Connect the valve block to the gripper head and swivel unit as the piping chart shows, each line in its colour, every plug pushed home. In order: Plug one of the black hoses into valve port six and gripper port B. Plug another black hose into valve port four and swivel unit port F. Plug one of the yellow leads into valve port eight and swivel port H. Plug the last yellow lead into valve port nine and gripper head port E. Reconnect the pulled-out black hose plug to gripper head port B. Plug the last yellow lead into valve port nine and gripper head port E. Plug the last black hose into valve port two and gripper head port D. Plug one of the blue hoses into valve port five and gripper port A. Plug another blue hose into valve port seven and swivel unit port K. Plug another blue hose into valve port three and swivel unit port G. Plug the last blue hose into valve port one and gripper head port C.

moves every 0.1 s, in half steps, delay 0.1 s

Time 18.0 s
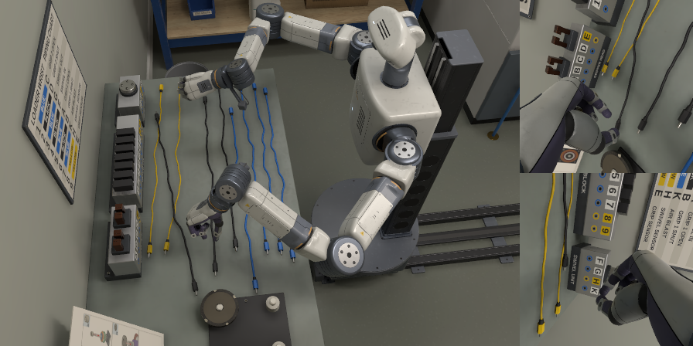C556 R433798536445554564423495437000t516539622i517554623m506544573r490540566l479539559e502782599 L461797401510592463595480476008t515470624i516437625m506456575r490460566l479461559e543785382

R448512490499522502500 L477514471477476514500
R453512491499520502500 L478514475473478515500
R457512492499516502500 L480514478470480513500
R461510493499516502500 L481512480470480513500
R463508492500514502500 L481512482468482512500
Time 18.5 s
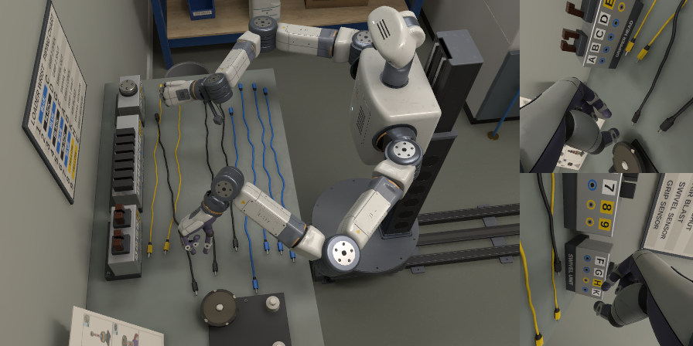C556 R420801534458554573412493453008t515530624i516563625m506544574r490540567l478539560e496784584 L455801393510584447599490501008t515470624i516437625m506456575r490460566l479461559e542787383

R465508492500514502500 L484512483467482510500
R466510494499514502500 L484514483467482508500e483502514
R468508493499514502500 L484512483467482508500e479500517
R470506495498512500500 L484510485469484507500e476502520
R472506494498510500500 L484510485471484507500e478502520
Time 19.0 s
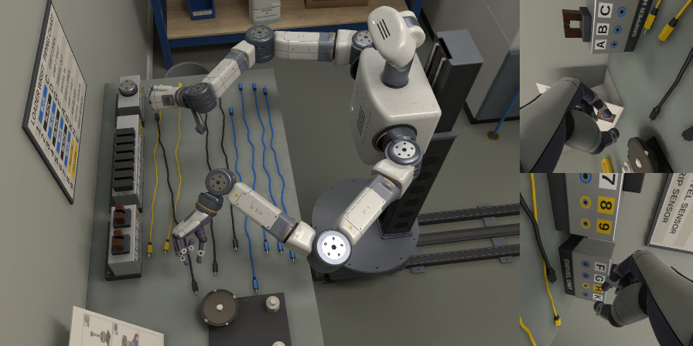C556 R411804532467554577406492466008t515530624i516563625m506544574r490540567l478539560e494784572 L450803388513567427598501519008t515470624i516437625m506456575r490460566l479461559e537788387

R479504497500508502500 L487508489478488503500e483504516
R487502497500506502500 L492504494484492502500
hold
R498500499
L500500500
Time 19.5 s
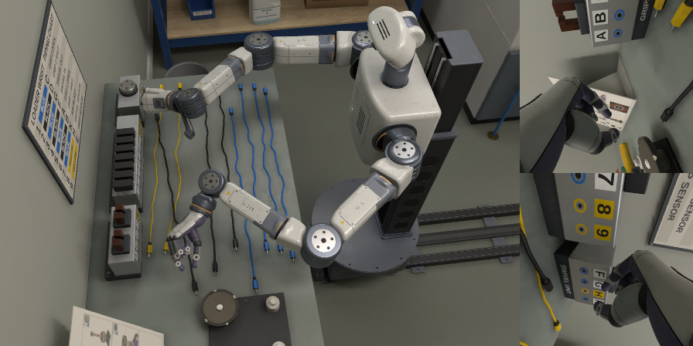C556 R407805531472554579404491473008t515530624i516563625m506544574r490540567l478539560e494784565 L448804385519554418596508528008t515470624i516437625m506456575r490460566l479461559e533788391

R500502500
R500504500500498500500 L500504500t500501500
R502516500501492496500t501509498i501493498m500500499r500500499l501500499 L500518500
R502534500504486493500t500502500i500499500m500500499 L500536500
R501556498505476488500t501511497i501491497m500500499r500500498l500500499e501516531 L500558502
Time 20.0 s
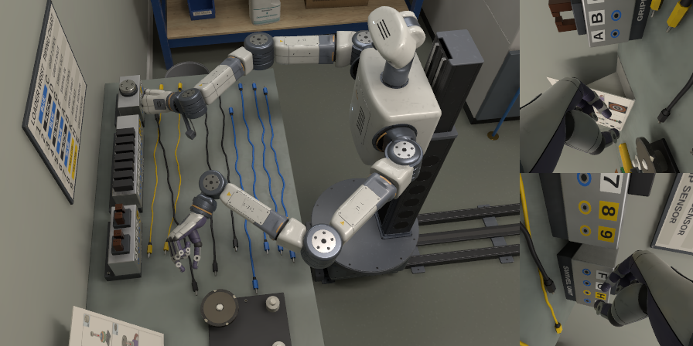C556 R407807531470554579405493469002t515534624i516560624m506544574r490540566l479539559e494785566 L448807385519554418596508527009t515471624i516437625m506456575r490460566l479461559e533789391

R501574496507470484500t500497501i499504501m500500501r500501500l500500501 L501574504500502500500
R501576498505474486500t501508498i501493498m500500499r500501499l500500499 L501578504
R501574498504480489500t499494502i499505502m500500501r500500501l500500501 L500572502
R500560498503488493500 L500560500
R498544500m500500501 L500544500500502500500e502512501
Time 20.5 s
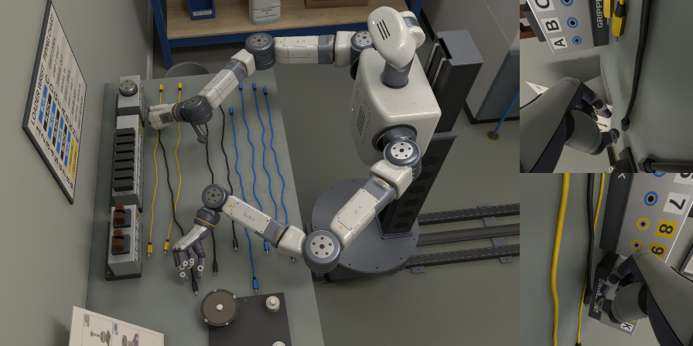C556 R406825530460554574414505450000t515536624i516558624m506543574r490540566l479539559e495791573 L448824386518554418596508527009t515471624i516437625m506456575r490460566l479461559e535797391

R498528500 L500530502
R500516500 L500516500
L500510500
Rt502499500
Lt503501501
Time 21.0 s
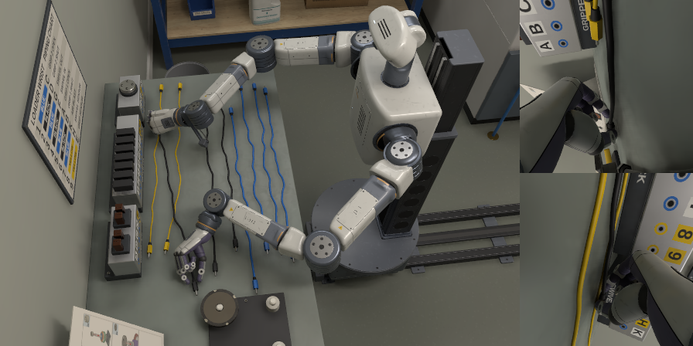C556 R406829530459554574414505449005t514533624i515562625m506544575r490540566l479539560e495794573 L448829386517554418596509526008t512470624i516437625m506456575r490460566l479461559e535799391

L500506498t504501501
Lt505502501
Rt502502500i500498500 Lt505499501i500502500
Rt502505500i501495500 Lt503496500i500505500
Rt501505500 Lt503495500
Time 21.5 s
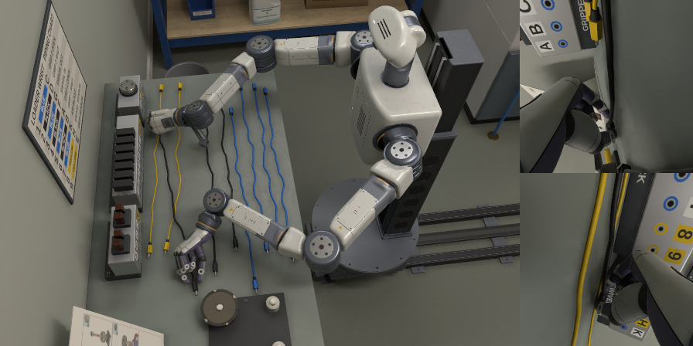C556 R406829530459554574414505449005t514533624i515562626m506544575r490540566l479539560e495794573 L448829386517554418596509526007t512469624i516438626m506456575r490460566l479461559e535799391

Rt501506500i501493500 Lt503494500i500505500
Rt501506500i501492500 Lt503495500i501506500
Rt501503499i501495498 Lt503494500i501506500
Rt502510497i502489496m500500499r500500499l500500499 Lt503494500i501507500
Rt502515496i503483495m500500497r500500497l501500497 Lt503496499i501507498m500500499
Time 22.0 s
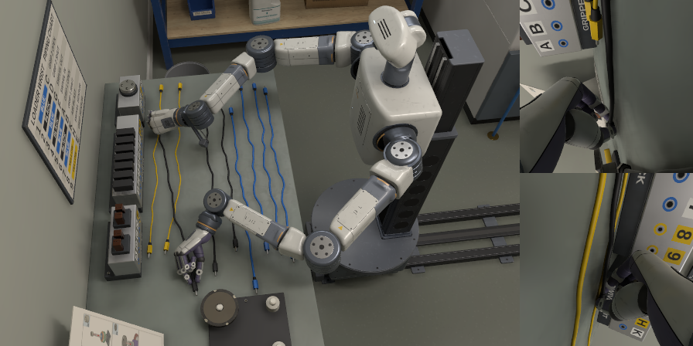C556 R406829530459554574414505449001t514536625i515559627m506544574r490540566l479539560e495794573 L448829386517554418596509526000t513464625i516442627m506456575r490460566l479461559e535799391

Rt502516496i503482495 Lt503492497i502510496m500500497r500499498l500500498
Rm500500497r500500497l501500497 Lt504487495i503513494r500500497
Rt503515495m500500497r500500497l501500497 Lt504483495i503516494m500500497l501500497
Ri503483494m500500497r500500497 Lm500500497r500500497
Rm500500497r500500497l500500498 Lm500500497r500500497l501500498
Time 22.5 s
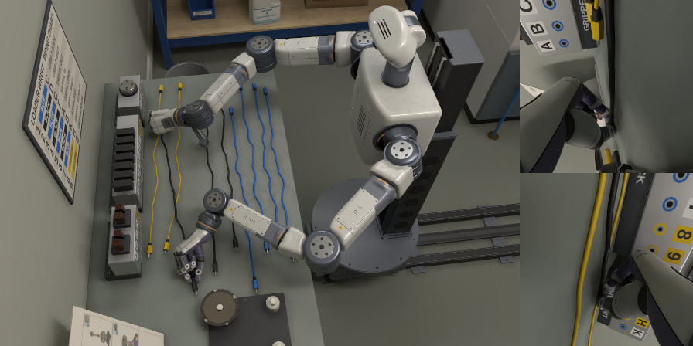C556 R406829530459554574414505449000t514538625i516557627m506544570r491540561l479539555e495794573 L448829386517554418596509526000t514463624i517444627m506456571r490460563l479461557e535799391

Rm500500497r500500497l500500498 Li502517494m500500497r500500497l500500498
hold
Rm500500497r499501498l500501498 Lm500500497r500500497l500500498
R498506500 L500504498
R498502500 L500502498m500500497l500499498
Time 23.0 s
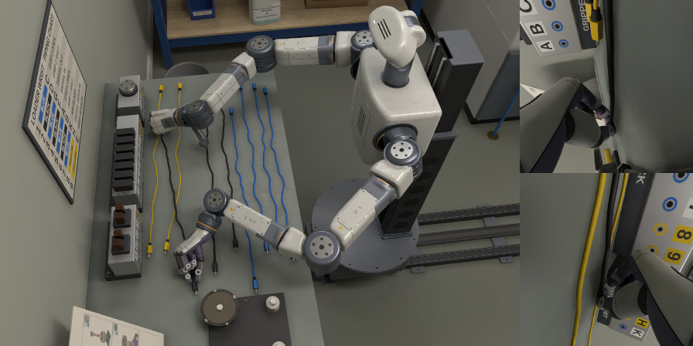C556 R406829530459554574414505449000t514538625i516557627m506544565r490540558l479540552e495794573 L448829386517554418596509526000t513463625i516444627m506456566r491460559l479461554e535799391

R498496500m500501498r500501499l500501499 L500494498m500500497r499499498
R499490502 L500488498
R500482502t502513496i502486495r500501499l500501499 L500480498t503487497i503514496m500499498l500499499
R500476502t501509498i501490497r500502500 L501476498t502491498i502510497m500499500r500498500
R500476500m500500502r500501501l500500501 L502476500m500500502l500499500
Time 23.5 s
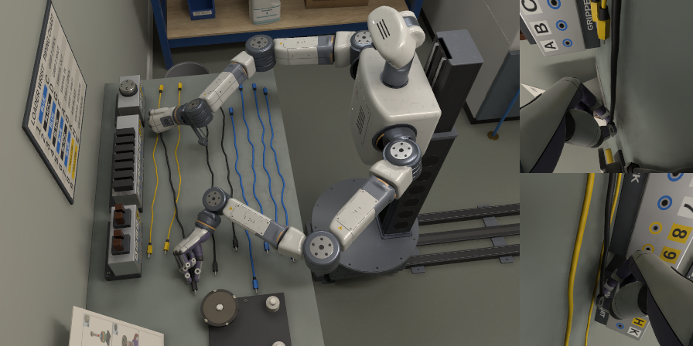C556 R406827530460554574414505449000t514538625i516557627m506545563r490541556l478541551e495793573 L448827386517554418596508526000t514463625i517445627m506456563r490459557l479459552e535798391

R500480500r500500502l501499502 L500482500m500500503r500499502l500500501
R500488500m500499503 L500488498l500500502
Lm500500502
hold
hold
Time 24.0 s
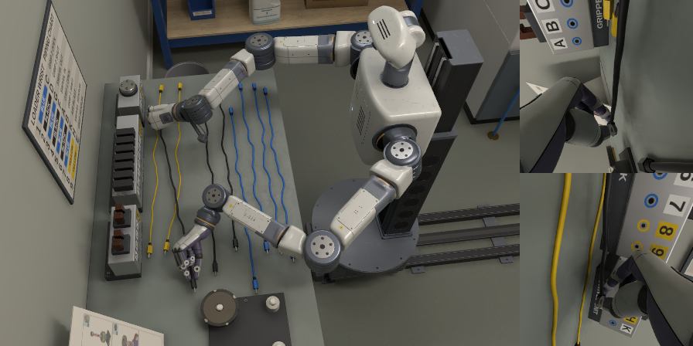C556 R406823530460554574414505449000t514538626i516557627m506544566r490542558l479541553e495792573 L448823386517554418596508526000t514464625i517445627m506456566r490458559l478459553e535797391

hold
hold
hold
L502502500
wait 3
R499498502 L500498498
R500494502 L500492498
R504484501 L502484500
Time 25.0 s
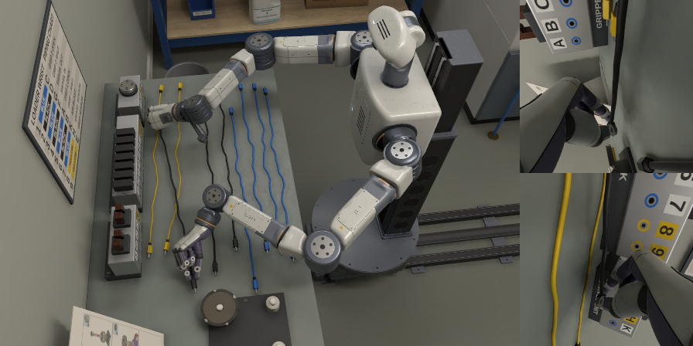C556 R406823530460554574414505449000t514538626i516557627m506544566r490542558l479541553e495792573 L448823386517554418596508526000t514464625i517445627m506456567r490458559l478459553e535797390

R511476502 L506476501500502500500
R521468503 L513470503500506500500
R535466502 L519466504500512500500
R554470502e503482532 L529470508500518500500
R569480504t501510496i502488496r500500501l500500501 L537478508500522500500t502489497i501511497e546482460
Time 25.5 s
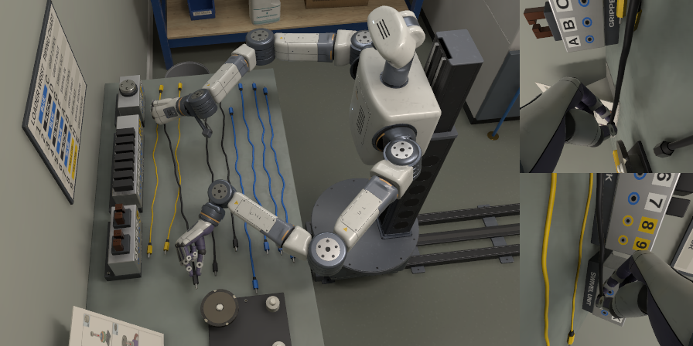C556 R412816530460554574414505449000t514538626i516557627m506544566r490542558l479541553e495789576 L451816386512554417598508520000t514464625i517444627m506456567r490458559l478459553e537795388

R583488505t501512496i502487496m500500499r499500500l500501500 L542488511500526500500t502490497i501510497e554486458
R592492505t502513496i503486496m500501498r500501499l500501499 L545492510500526500500t502489497i502512497
R596496504t502514495i502486495r500501498l500501498 L550496511500528500500t502488496i502513496m500500499
R596498504t502515495i502484494m500501498r500501498 L549496509502528500500t502486496i502514496m500500498r500500499l501500499
R596498504t502516495i502483494 L548496511502530500500t502487496i501512496
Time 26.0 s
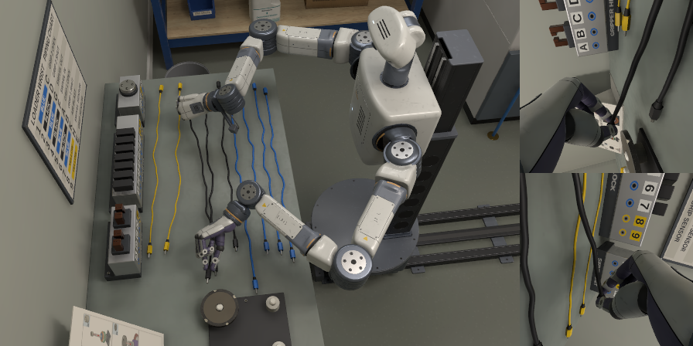C556 R434813532459554573414505449000t514538625i516556627m506545565r490543558l478542552e497788587 L462813389492554416600509497000t514464626i517446626m506456566r490458559l478459553e552792377

R591496503500500498500r500500499l500500499 L544494510500530500500t502486496i501513496m500500498r500499498l500500498
R570494500500494498500m500500499e506498515 L530494505500530498500t502487496i501512496
R542494494501488496500e504492518 L512492499501532496500t502488497i502511497
R503490487501478496500e506488517 L486490495501534494500t502488497m500500501r500500501l501500501e543484484
R475488479501470494500t502513496i502487496 L465488492498538492500i502509497m500500502r500501501
